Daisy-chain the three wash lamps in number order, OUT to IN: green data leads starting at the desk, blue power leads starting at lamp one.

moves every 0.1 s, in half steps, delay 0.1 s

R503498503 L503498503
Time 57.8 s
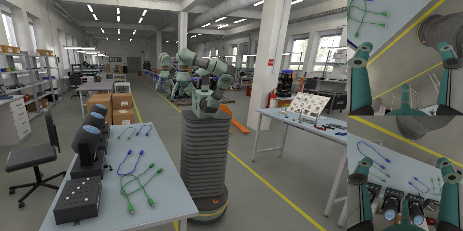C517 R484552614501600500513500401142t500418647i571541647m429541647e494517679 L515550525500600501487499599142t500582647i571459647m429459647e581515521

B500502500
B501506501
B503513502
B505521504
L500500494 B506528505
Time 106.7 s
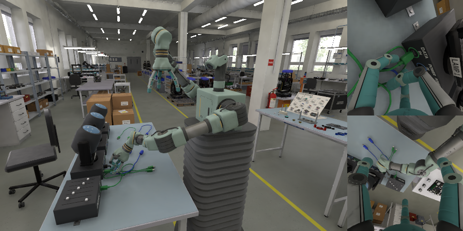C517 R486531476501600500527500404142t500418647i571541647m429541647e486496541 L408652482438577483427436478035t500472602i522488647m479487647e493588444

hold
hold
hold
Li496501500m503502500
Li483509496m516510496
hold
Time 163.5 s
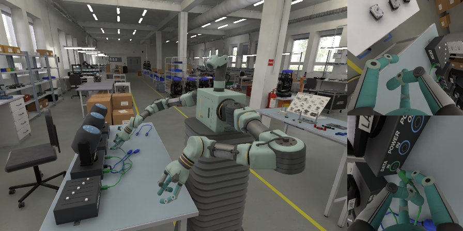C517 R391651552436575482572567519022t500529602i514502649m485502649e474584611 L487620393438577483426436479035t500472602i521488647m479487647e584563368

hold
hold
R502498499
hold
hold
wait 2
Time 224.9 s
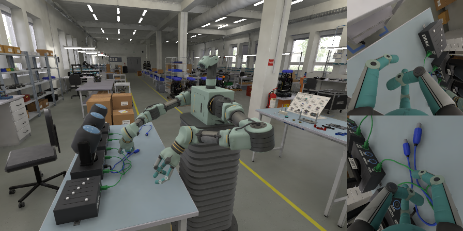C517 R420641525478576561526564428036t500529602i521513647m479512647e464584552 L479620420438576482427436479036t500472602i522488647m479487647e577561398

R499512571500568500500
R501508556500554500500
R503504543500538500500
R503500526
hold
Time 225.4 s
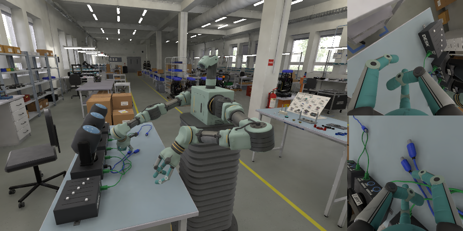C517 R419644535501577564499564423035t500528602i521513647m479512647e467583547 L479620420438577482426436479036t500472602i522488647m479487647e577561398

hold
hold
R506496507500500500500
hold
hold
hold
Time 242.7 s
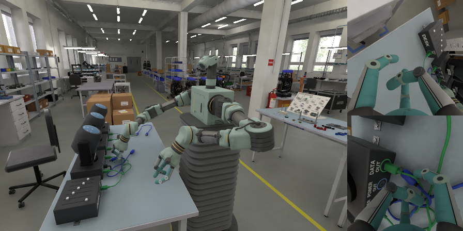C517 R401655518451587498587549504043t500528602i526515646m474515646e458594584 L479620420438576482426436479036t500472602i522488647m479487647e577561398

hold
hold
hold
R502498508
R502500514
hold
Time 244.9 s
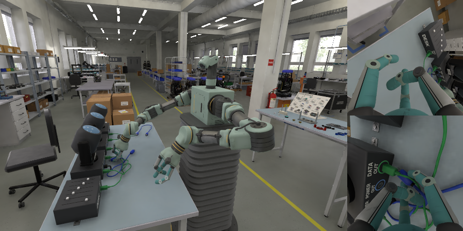C517 R402655520451587498587549504026t500528602i517506651m484506651e458594585 L480620420438576482427436479036t500472602i522488647m479487647e577561398

hold
hold
R501496498502500501500
R504496493505498503500
R512494482505496505500
R515492473506492507500
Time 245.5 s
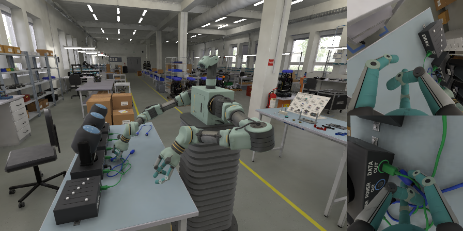C517 R402655518450586499586550506026t500528602i517505651m484505651e458594584 L479620420438577482426436479036t500472602i522488647m479487647e577561398

R520488468507490511500
R519486464506486513500
R518484460507482517500
R514482461505480519500
R508482462503478520500
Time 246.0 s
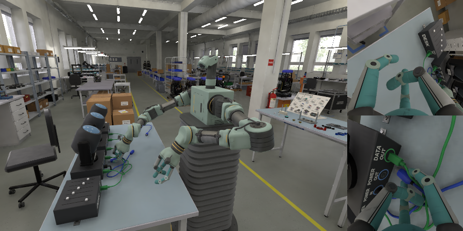C517 R404654512442582498581557516026t500529602i521504652m487504650e459594580 L479620420438577482426436479036t500472602i522488647m479487647e577561398

R504482468503480518500
R502486477502482516500
R502488483503488512500i472493490m510498496
R501490487502492508500i472491489m509499496
Ri473489489m509500497
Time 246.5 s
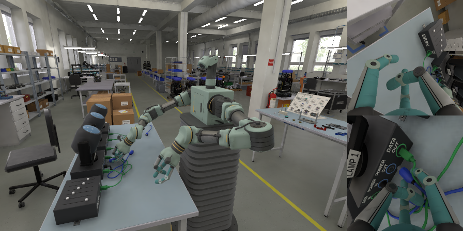C517 R403652509435576495572564526027t500529602i524509654m490503649e459594579 L479620420438576482426436479036t500472602i522488647m479487647e578561398

R504492491
Ri473488488m509501497
hold
hold
R503494503
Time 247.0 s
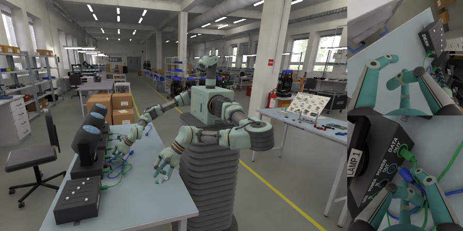C517 R403652509435575494572564526027t500528602i524507653m490505650e459594579 L479620420438577482426436479036t500472602i522488647m479487647e577561398

R502494514
R503496526
R507496533
R506496529
Ri480493491m515498494
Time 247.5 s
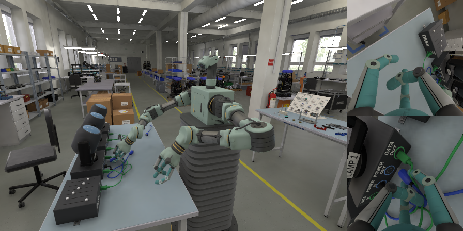C517 R404652513435575493572564526026t500529602i517503651m484506652e458595584 L480620420438577482427436479036t500472602i522488647m479487647e578561398

Ri483495493m518497493
Ri485497494m519495492
hold
Ri486498495m520494492
R504496505
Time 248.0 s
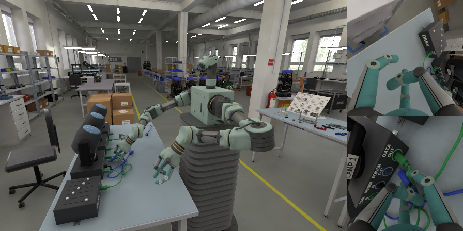C517 R404652514435575493572564526026t500529602i515503650m483506652e458595585 L480620420438576482427436479036t500472602i522488647m479487647e577561398

R507496509
R509498512
R512498513
R514498513
R516496512
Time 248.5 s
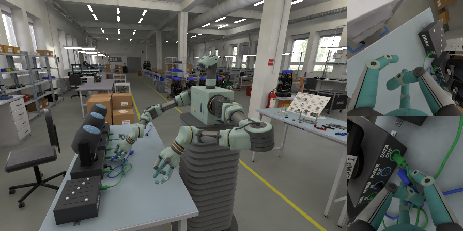C517 R405653515435575494572565526026t500529602i517503651m484505652e458595587 L479620420438577482426436479036t500472602i522488647m479487647e577561398

R516496512
R516496512
R516498512
R516498514
R516498514
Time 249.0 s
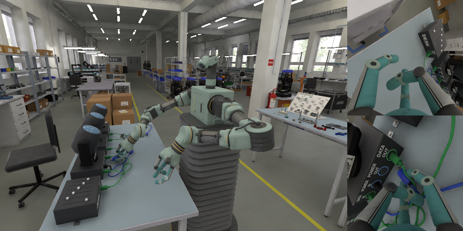C517 R407653518434575494572565526025t500528602i517502651m484504652e458596590 L479620420438577482426436479036t500472602i522488647m479487647e577561398

R516498514
R499496502
hold
hold
hold
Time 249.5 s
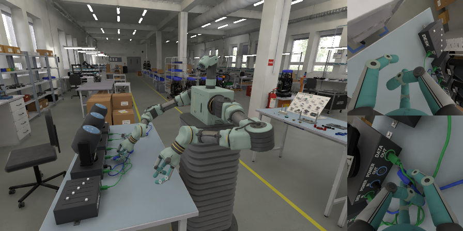C517 R407652518435575494572564526025t500529602i517502651m484504652e458596590 L480620420438576482427436479036t500472602i522488647m479487647e577561398

hold
hold
R504496505
R508496508
R513496509
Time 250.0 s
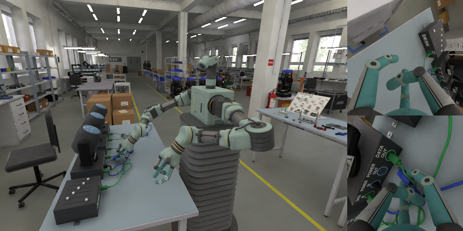C517 R407652518435575494572565526025t500529602i517502651m484504652e458596590 L479620420438577482426436479036t500472602i522488647m479487647e577561398

R515496508
R517496508
R501496502
hold
hold
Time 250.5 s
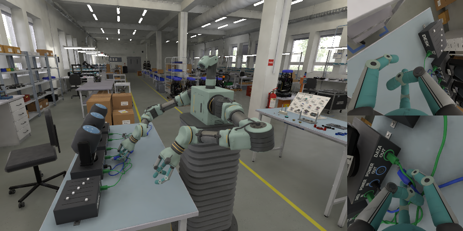C517 R408652519435575494572564526025t500528602i517502651m484504652e458596591 L479620420438577482426436479036t500472602i522488647m479487647e577561398

hold
hold
hold
R503498503
R507496504
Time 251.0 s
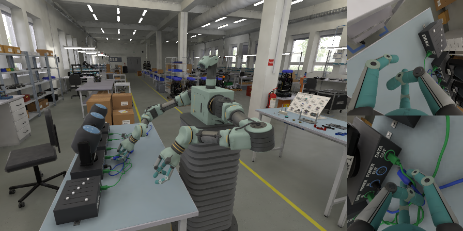C517 R408652519435575494572564526025t500529602i517502651m484504652e458596591 L479620420438577482426436479036t500472602i522488647m479487647e577561398

R512496507
R515496508
R517496510
R519496509
R520494511
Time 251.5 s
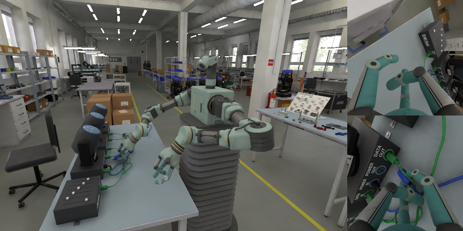C517 R410652519434575494572565526025t500529602i517502651m484504652e458596592 L479620420438577482426436479036t500472602i522488647m479487647e577561398

R520494511
R522494511
R519496509
R521496509
R519496509
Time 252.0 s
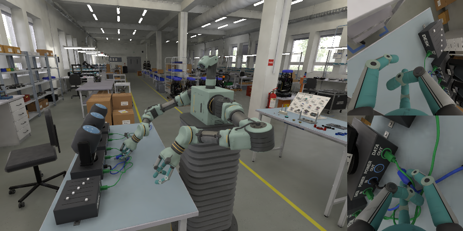C517 R412652521434575494572565526025t500529602i517502651m484504651e459597594 L479620420438577482426436479036t500472602i522488647m479487647e577561398

R520496511
R522496511
R520496511
hold
R510496506
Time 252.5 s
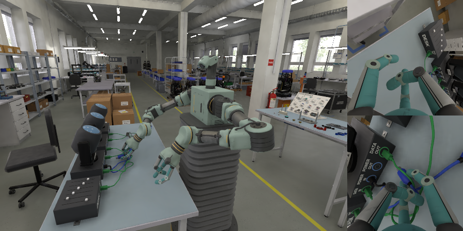C517 R415652522434575494572565526025t500528602i517502651m484503651e459597596 L479620420438577482426436479036t500472602i522488647m479487647e577561398

hold
hold
hold
R504498499501500502500
R502498493499500502500
R497500482495498505500
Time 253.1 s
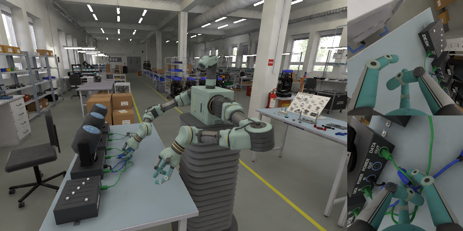C517 R415652522434575494571565526025t500529602i517502651m484503651e459598595 L479620420438577482426436479036t500472602i522488647m479487647e577561398

R495500472494498508500
R490500465494496510500
R488500464495498512500
R484500465493498512500
R484500465493498512500
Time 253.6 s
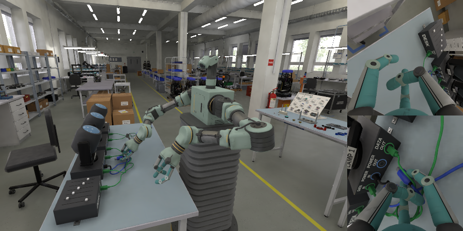C517 R413652515430570490567570525025t500529602i518502651m485504651e460599590 L480620420438576482426436479036t500472602i522488647m479487647e577561398

R481500468492496510500
R478498473494496510500
R473498478494496508500
R471496485
R475498492495498505500
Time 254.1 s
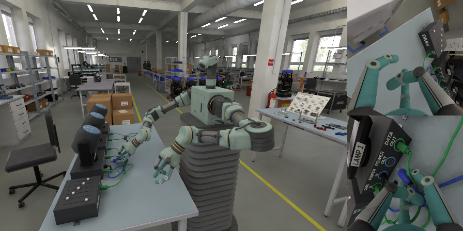C517 R408652509426565486562575523025t500529602i518502651m485504651e460599586 L480620420438576482426436479036t500472602i522488647m479487647e577561398

R482498497495498504500
R491498498
hold
hold
R501496502
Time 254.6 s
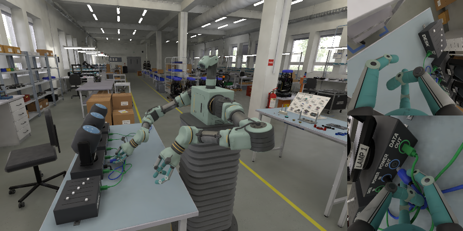C517 R406652508425564484560577522025t500528602i518502651m485504651e460599586 L480620420438576482426436479036t500472602i522488647m479487647e577561398

hold
hold
R496498501499502502500
R489498499495504505500
R485498498493506506500
R484498496491508507500
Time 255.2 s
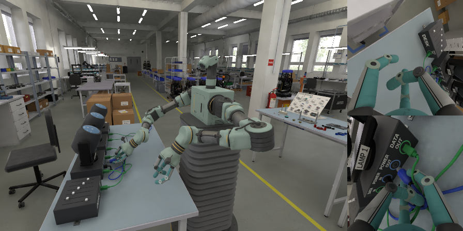C517 R405652508424563484560578520026t500529602i518502651m485504651e461600585 L480620420438576482427436479036t500472602i522488647m479487647e577561398

R485496498
R487498497
R489496499
R489496499
R490496501
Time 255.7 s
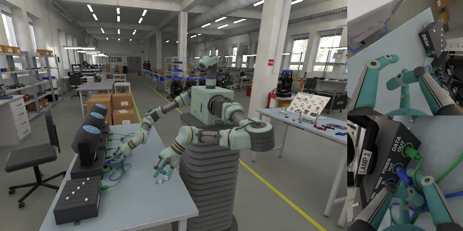C517 R401652507422560484558580516026t500529602i518502651m485505651e461600584 L480620420438576482426436479036t500472602i522488647m479487647e577561398

R489496499
R487496499
R485494500
R484494500
R484494500
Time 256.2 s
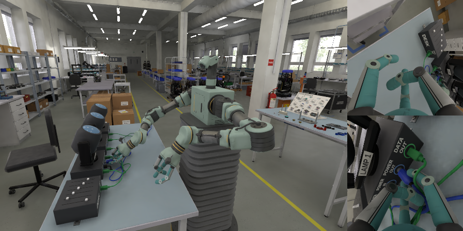C517 R400652506422561484559579516026t500529602i518503651m485506652e461599582 L480620420438576482427436479036t500472602i522488647m479487647e577561398

R484494500
hold
hold
hold
R493496504
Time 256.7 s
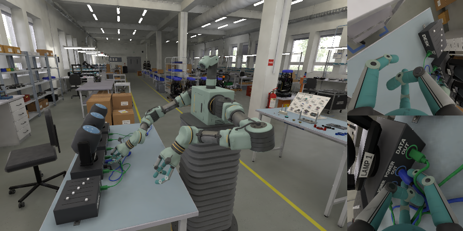C517 R399652506422561484559579516026t500528602i518504651m486506652e461599582 L480620420438576482427436479036t500472602i522488647m479487647e577561398

hold
Ri493499498m508498497
Ri510508499m489507499
Ri509509499
Ri509510498m489507498
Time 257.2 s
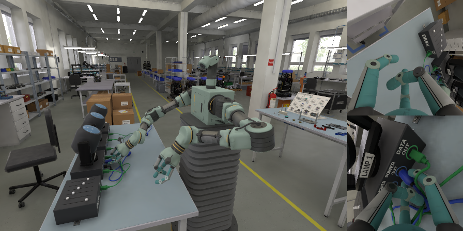C517 R398652506422560484558580516034t500529602i522509651m480510651e460599582 L479620420438577482426436479036t500472602i522488647m479487647e577561398

Ri506505498m492505498
Ri501502498m498502498
Ri499500498m500500498
Ri498500498
Rm501500499
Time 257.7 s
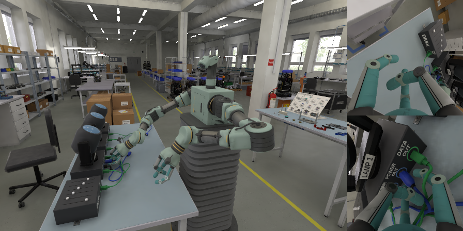C517 R398652506422560484558580516040t500529602i524514647m475514648e460599582 L480620420438576482427436479036t500472602i522488647m479487647e577561398

Rm500500499
hold
hold
R505496505500498492500
R510496508502496485500
R515496508502494477500
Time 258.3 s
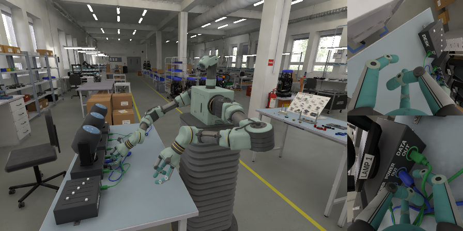C517 R398652507424563484561578517040t500528602i524514647m475514647e460598583 L479620420438576482426436479036t500472602i522488647m479487647e577561398

R517496508503494474500
R519498507503494472500
R517496508503494474500
R512496507501496481500
hold
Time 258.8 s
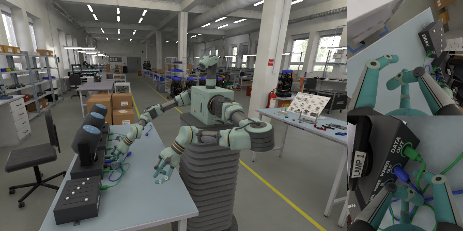C517 R401652508436575483572566521040t500528602i524514647m475514647e458594585 L479620420438576482426436479036t500472602i522488647m479487647e577561398

R505498503
hold
hold
Ri487493501m512494502
Ri484491498m516491498
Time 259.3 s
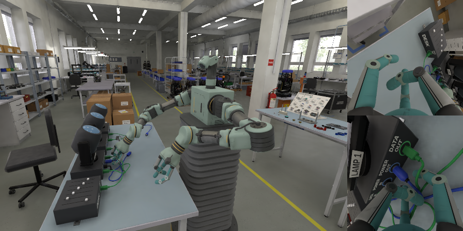C517 R402652508438576482573565521039t500529602i523513647m476513648e458593585 L479620420438576482426436479036t500472602i522488647m479487647e577561398

Ri483491496m517491496
Ri484491494m517490493
Ri484491492m515492493
Ri481490489m520490489
Ri480491489
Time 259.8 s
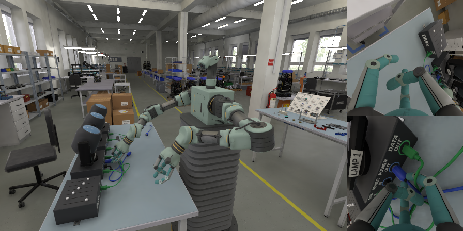C517 R402652508438577482574564521018t500529602i510503646m489503646e458594585 L480620420438576482427436479036t500472602i522488647m479487647e577561398

Ri481493489m520493489
Rm519495490
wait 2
R492496502
R488498501
R485496500
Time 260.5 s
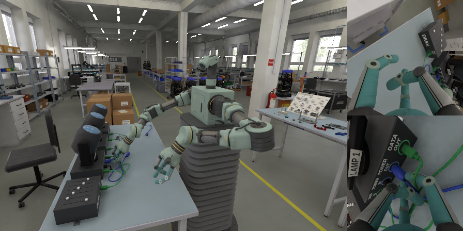C517 R402653508438577482574564521017t500529602i510502646m490503646e458594585 L480620420438576482427436479036t500472602i522488647m479487647e577561398

R482494501
R478492502
R476490503
R473490501
R471490502
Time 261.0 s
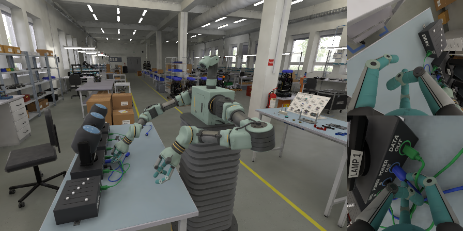C517 R401652507439577482574564521019t500528602i511506646m490506647e458593584 L480620420438576482427435479036t500472602i522488647m479487647e577561398

R469488502
R468488503
R469488502
R470486504
hold
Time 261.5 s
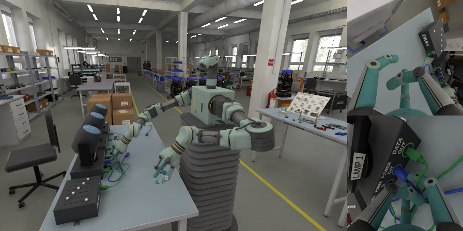C517 R399652507439578482575563521022t500529602i510510647m489510647e457592583 L480620420438576482427435479036t500472602i522488647m479487647e577561398

R472488505
hold
hold
R474490505
hold
Ri512507500m488507500
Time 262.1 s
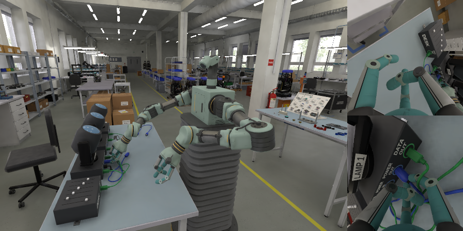C517 R399651507440578482575563521024t500529602i510511647m489511648e457592583 L480620420438576482427435479036t500472602i522488647m479487647e577561398

Ri511506498m489506498
Ri512505498m488505498
Ri515504498m487504497
Ri508502502m490503500
Ri505499502m498499501
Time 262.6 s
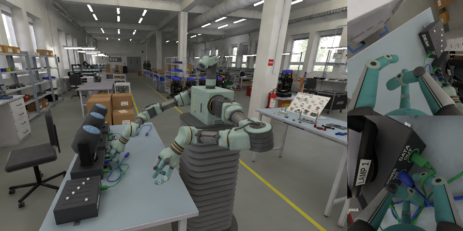C517 R396651506438577482574564521045t500529602i522519644m472520645e457591582 L479620420438577482426436479036t500472602i522488647m479487647e577561398

Ri502497503m503496502
Ri502496501m505495501
hold
Ri503497500
hold
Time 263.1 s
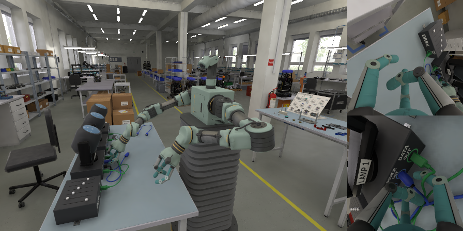C517 R396650507438576482574565520040t500528602i522516646m475515647e457591582 L479620420438576482427436479036t500472602i522488647m479487647e577561398

Rm500499500
hold
hold
R502496508
R505494509
R509494510
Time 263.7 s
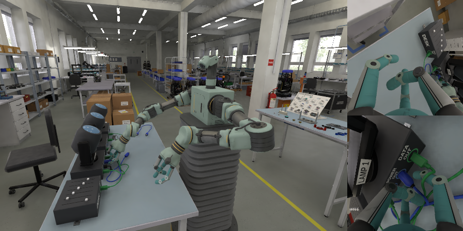C517 R396650507438576482574565520040t500529602i522516646m475514647e457592583 L480620420438576482426436479036t500472602i522488647m479487647e577561398

R513492511
R515492510
R515490510
R515490508
R515490508
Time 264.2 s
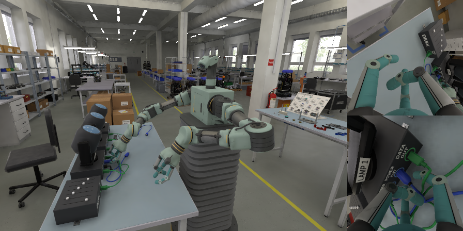C517 R398650508438576482573565520040t500529602i522516646m475514647e457592585 L479620420438577482426436479036t500472602i522488647m479487647e577561398

R517490508
R517492508
R517492508
R517494508
R517494508
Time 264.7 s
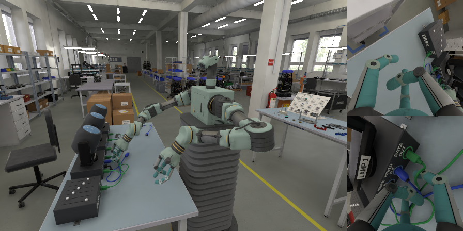C517 R401649509438576482573565521041t500528602i524514646m475514647e457592587 L480620420438576482427436479036t500472602i522488647m479487647e577561398

R517492508
R515492508
R515490508
R515490508
R515490508
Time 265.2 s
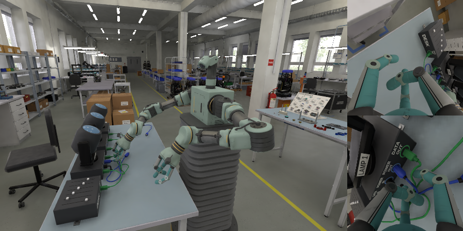C517 R404647511438576482573565521041t500528602i524514646m475514647e457592589 L479620420438576482426436479036t500472602i522488647m479487647e577561398

R515490508
R513490509
R515490508
R513490509
R515490508
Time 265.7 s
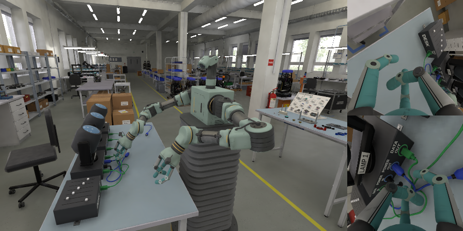C517 R407646512438576482573565521041t500529602i524514646m475514647e456591591 L479620420438576482426436479036t500472602i522488647m479487647e577561398

R513490509
R513490509
R513490511
R513490511502500499500
R513490511
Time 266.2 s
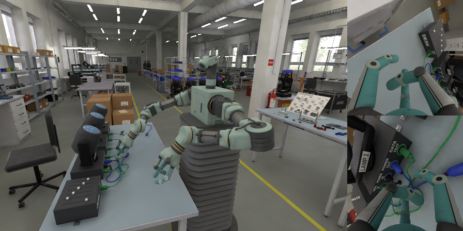C517 R409645513438576482573565521041t500529602i524514646m475514647e456591593 L479620420438576482426436479036t500472602i522488647m479487647e577561398

R513488509
R510490508
hold
hold
hold
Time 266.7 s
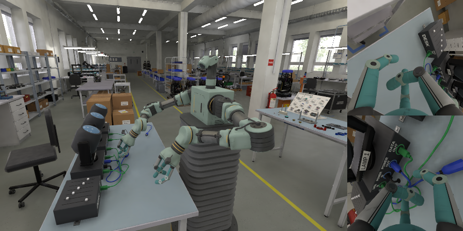C517 R411643514438577483574564521041t500528602i524514646m475514647e456590594 L479620420438576482426436479036t500472602i522488647m479487647e577561398

hold
hold
R502496501e497498497 Le496506499
Re495502497 L501494504e498512501
Re493510498 Le500522500
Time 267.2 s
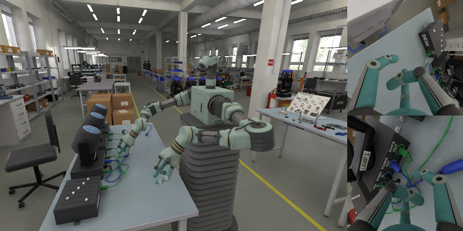C517 R411643514438577483574564521041t500529602i524514646m475514647e456590594 L479620420438576482426436479036t500472602i522488647m479487647e577561398

Re492516500 Le500530500
Re492520500 Le502536499
Re492520500 L502496501e500538500
Re491518498 Le500536500
R501496504e493516498 Le498530501
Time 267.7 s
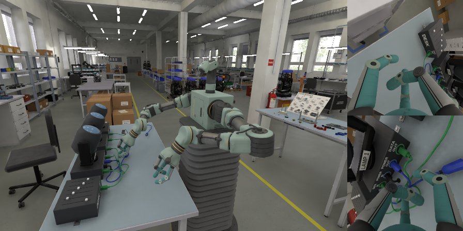C517 R411643514438577483574564521041t500529602i524514646m475514647e454594594 L480620420438577482426436479036t500472602i522488647m479487647e579568398

Re495512497 L501496502
hold
hold
hold
hold
hold
